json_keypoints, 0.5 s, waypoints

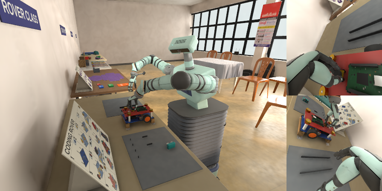R 462 -270 153, 0 0 -100, 70 71 0, 81, tips 13 -11 103, 20 89 104, 5 90 106. L 542 5 103, 1 2 -100, -73 69 0, 11, tips 12 -26 104, 20 -50 105, 5 -50 104. Base. Camera 793 930 560, -31 -88 -35, -94 34 -1
{"right": {"points": [461.2, -270.1, 273.4, 426.3, -305.8, 153.2, 497.1, -234.2, 153.5], "thumb": [12.8, -10.6, 103.2], "index": [20.1, 89.2, 104.3], "middle": [5.2, 89.8, 105.6]}, "left": {"points": [541.3, 3.3, 223.0, 531.0, 15.9, 103.0, 553.7, -5.5, 102.9], "thumb": [12.0, -26.1, 104.3], "index": [19.9, -49.7, 105.4], "middle": [4.7, -50.2, 104.3]}, "base": [0.0, 0.0, 0.000]}

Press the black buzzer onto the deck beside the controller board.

{"right": {"points": [461.9, -270.0, 273.3, 427.0, -305.8, 153.2, 497.7, -234.3, 153.4], "thumb": [12.9, -11.0, 103.5], "index": [20.1, 89.1, 104.4], "middle": [5.1, 89.1, 105.4]}, "left": {"points": [541.9, 3.1, 227.4, 529.3, 17.7, 107.5, 556.0, -7.5, 107.3], "thumb": [11.7, -22.5, 104.4], "index": [20.1, -53.1, 105.3], "middle": [4.7, -53.5, 104.3]}, "base": [0.0, -0.1, 0.000]}
